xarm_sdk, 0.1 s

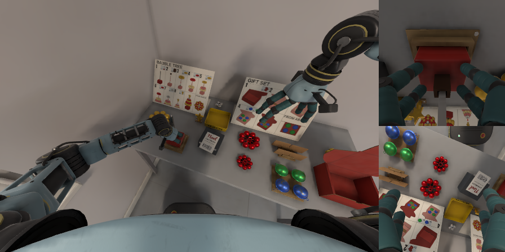R 393 -301 388, 0 0 -100, 0 100 0, 112, tips 19 -66 131, 19 66 131, -19 66 131, -19 -66 131. L 489 89 82, 29 -12 -95, 35 94 -1, 51, tips 19 33 131, 19 -34 131, -19 -31 131, -19 31 131. Base. Head 0 54. Camera 126 -1 701, 58 0 -81, 0 -100 0
right.set_servo_cartesian([393.4, -301.2, 387.7, 179.9, -0.1, 180.0])
right.set_gripper_position(850)
right.move_thumb(18.6, -65.8, 131.2)
right.move_index(18.6, 65.7, 131.2)
right.move_middle(-18.6, 65.7, 131.2)
right.move_ring(-18.6, -65.7, 131.2)
left.set_servo_cartesian([488.9, 89.4, 82.4, -179.7, 18.4, 159.5])
left.set_gripper_position(387)
left.move_thumb(18.5, 33.1, 131.1)
left.move_index(18.6, -34.0, 131.0)
left.move_middle(-18.6, -31.3, 131.0)
left.move_ring(-18.6, 30.8, 131.1)
base.move(0.0, 0.0, 0.0)
head.move(0.0, 54.3)

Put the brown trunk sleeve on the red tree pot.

right.set_servo_cartesian([393.6, -301.1, 387.6, 180.0, -0.1, 180.0])
left.set_servo_cartesian([487.9, 89.9, 87.8, -179.7, 18.4, 159.5])
left.set_gripper_position(366)
left.move_thumb(18.5, 31.1, 131.1)
left.move_index(18.6, -32.2, 131.0)
left.move_middle(-18.6, -31.8, 131.3)
left.move_ring(-18.6, 31.4, 131.4)
base.move(0.0, 0.2, 0.0)
